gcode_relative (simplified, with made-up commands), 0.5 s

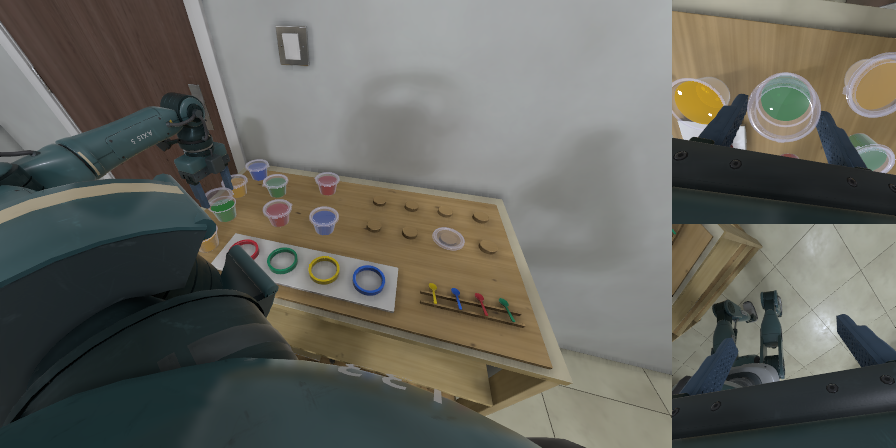R 281 -265 337, 0 0 -100, 0 -100 0, 110. L 230 644 90, -1 0 -100, 92 39 -1, 76. Base. Head 45 43. Camera 88 59 462, 52 52 -68, 71 -71 0

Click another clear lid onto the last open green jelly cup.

T2 G91 G1 X-0.6 Y0.9 Z-1.3 A0.0 B0.0 C0.0 S73.7
